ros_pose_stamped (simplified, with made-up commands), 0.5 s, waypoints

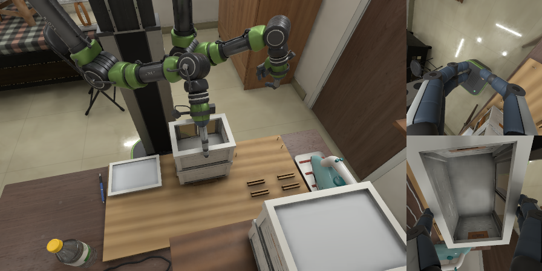R 382 199 242, -2 1 -100, -100 0 2, 126, tips 0 -82 141, 12 80 143, -12 80 143. L 184 501 262, -48 2 -88, 82 37 -44, 20, tips 0 19 145, 12 -18 146, -12 -18 146. Base. Camera 830 123 842, -59 11 -80, 20 98 -1
right_pose: {position: {x: 0.3820, y: 0.1993, z: 0.2418}, orientation: {x: 0.707, y: -0.707, z: -0.010, w: 0.002}}
right_gripper: {position: 0.1261}
right_thumb: {thumb_x: 0.0000, thumb_y: -0.0823, thumb_z: 0.1409}
right_index: {index_x: 0.0115, index_y: 0.0801, index_z: 0.1428}
right_middle: {middle_x: -0.0115, middle_y: 0.0802, middle_z: 0.1429}
left_pose: {position: {x: 0.1843, y: 0.5014, z: 0.2623}, orientation: {x: -0.546, y: -0.801, z: 0.131, w: 0.208}}
left_gripper: {position: 0.0195}
left_thumb: {thumb_x: 0.0000, thumb_y: 0.0188, thumb_z: 0.1451}
left_index: {index_x: 0.0115, index_y: -0.0179, index_z: 0.1463}
left_middle: {middle_x: -0.0115, middle_y: -0.0177, middle_z: 0.1463}
base: {forward: 0.0000, left: 0.0000, turn_left: 0.000}

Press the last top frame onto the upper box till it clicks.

right_pose: {position: {x: 0.3813, y: 0.1989, z: 0.2267}, orientation: {x: 0.707, y: -0.707, z: -0.010, w: 0.002}}
right_thumb: {thumb_x: 0.0000, thumb_y: -0.0380, thumb_z: 0.1500}
right_index: {index_x: 0.0115, index_y: 0.0459, index_z: 0.1517}
right_middle: {middle_x: -0.0115, middle_y: 0.0464, middle_z: 0.1517}
left_pose: {position: {x: 0.1841, y: 0.5011, z: 0.2625}, orientation: {x: -0.545, y: -0.801, z: 0.131, w: 0.209}}
left_gripper: {position: 0.0192}
left_thumb: {thumb_x: 0.0000, thumb_y: 0.0189, thumb_z: 0.1450}
left_index: {index_x: 0.0115, index_y: -0.0180, index_z: 0.1463}
left_middle: {middle_x: -0.0115, middle_y: -0.0178, middle_z: 0.1462}
base: {forward: 0.0000, left: -0.0001, turn_left: 0.000}
